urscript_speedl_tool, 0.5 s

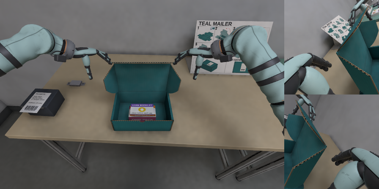R 170 317 432, -34 94 -6, -67 -20 72, 81, tips 13 -11 103, 18 89 104, 3 90 105. L -164 317 433, 35 94 -6, -66 20 -72, 81, tips 12 11 103, 17 -89 104, 3 -89 105. Base. Head 0 40. Camera 528, 0 73 68, 100 0 0

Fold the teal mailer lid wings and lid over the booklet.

speedl(in_tool([0.041, 0.029, 0.018, 0.02, 0.02, 0.01]), a=5) # right
rq_move(0) # right
set_thumb([0.000, 0.000, 0.000]) # right
set_index([0.000, 0.000, 0.000]) # right
set_middle([0.000, 0.000, 0.000]) # right
speedl(in_tool([0.037, -0.025, 0.016, -0.02, 0.02, -0.01]), a=5) # left
rq_move(1) # left
set_thumb([0.000, 0.000, 0.000]) # left
set_index([0.000, 0.000, 0.000]) # left
set_middle([0.000, 0.000, 0.000]) # left
set_base([0.000, 0.000, 0.000])
set_head([0.00, 0.00])
